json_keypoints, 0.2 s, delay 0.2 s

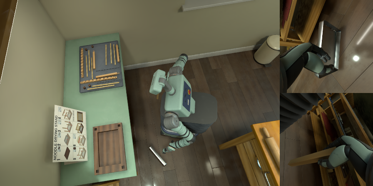R 308 -225 414, 26 6 -96, 47 86 18, 16, tips 12 21 104, 18 48 107, 3 52 105. L 128 401 213, -31 16 -94, -94 -22 27, 16, tips 13 -26 103, 18 -54 104, 4 -57 105. Base. Camera 258 639 2300, 12 -40 -91, -99 -16 -6
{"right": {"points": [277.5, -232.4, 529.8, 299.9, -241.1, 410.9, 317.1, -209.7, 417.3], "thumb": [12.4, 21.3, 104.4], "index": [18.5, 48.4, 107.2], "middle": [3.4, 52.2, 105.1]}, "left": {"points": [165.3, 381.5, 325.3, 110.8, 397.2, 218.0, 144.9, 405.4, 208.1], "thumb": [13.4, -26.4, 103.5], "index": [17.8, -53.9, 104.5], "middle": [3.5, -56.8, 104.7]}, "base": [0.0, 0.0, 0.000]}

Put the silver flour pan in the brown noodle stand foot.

{"right": {"points": [277.4, -232.5, 530.0, 303.3, -234.8, 412.3, 313.5, -216.3, 416.2], "thumb": [14.4, 31.9, 102.1], "index": [17.3, 38.8, 104.2], "middle": [3.5, 52.1, 105.0]}, "left": {"points": [179.0, 351.1, 306.5, 119.6, 404.6, 214.3, 159.9, 401.0, 196.8], "thumb": [12.6, -21.0, 104.1], "index": [17.8, -57.1, 105.1], "middle": [3.5, -57.3, 105.7]}, "base": [0.0, -0.1, 0.000]}
